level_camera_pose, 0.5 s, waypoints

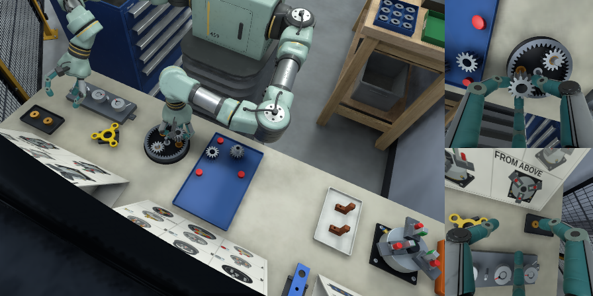R -458 735 632, -41 81 -42, -74 -3 67, 77, tips 0 -46 146, 40 23 146, -40 23 147. L -91 806 556, 0 100 0, -90 0 -44, 36, tips 0 32 146, 20 -12 146, -21 -11 146. Base. Camera 896, 6 85 52, 100 -7 0
R386684408459581458426497567077t500500500i500500500m500500500 L477702389500600500410500456036t500500500i500500500m500500500 B500500500

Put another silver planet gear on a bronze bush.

Rm500501500 L477703389500600501410501456022t500482493i476511487m523511487
